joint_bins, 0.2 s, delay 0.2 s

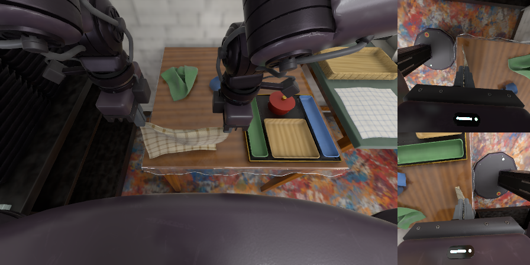R joints 137 29 -107 129 -69 35 100, 335 -74 905, 0 0 -100, -100 1 0, 2. L joints 147 41 -114 133 -74 41 88, 335 140 937, 0 0 -100, 100 -1 0, 2. Torso joints 555. Base. Head 0 60. Camera 121 0 1249, 50 0 -87, 0 -100 0

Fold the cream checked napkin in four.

128 129 129 129 128 128 129 8 129 129 129 129 128 129 128 8 128 128 128 128 128 128
